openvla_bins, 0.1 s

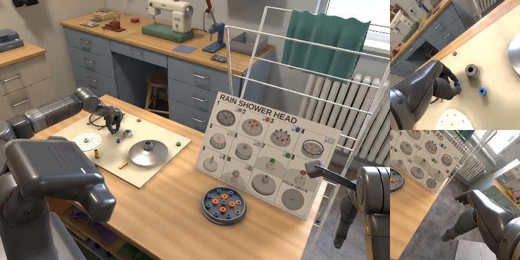R 312 191 598, -3 81 58, 55 -47 69, 96, tips 15 -12 123, 21 106 124, 4 106 125, -13 107 122, -28 104 102. L -341 -2 1217, -3 81 58, -45 51 -73, 3, tips 15 -33 124, 16 -60 126, 7 -44 71, -10 -40 64, -21 -40 57. Base. Camera 748, 3 -81 -58

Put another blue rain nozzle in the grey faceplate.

128 128 128 128 128 128 255 128 128 128 128 128 128 128 128 128 128 128 128 128 128 128 130 120 120 128 128 128 0 128 128 128 128 129 128 128 128 128 128 128 128 128 128 128 128 128 128
